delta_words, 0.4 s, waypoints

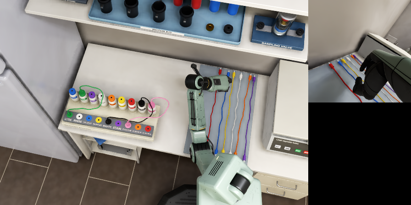R 315 1673 844, 15 97 19, 98 -17 12, 11, tips 22 35 129, 23 78 130, 8 52 90, -13 48 79. Base. Camera 2530, -2 91 41, 100 2 0

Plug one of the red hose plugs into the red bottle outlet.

R right 16 down 18 away 74 tipaway 5 cw 18 tipleft 9 close 1t500500500i500500500m500500500r500500500 B500500500
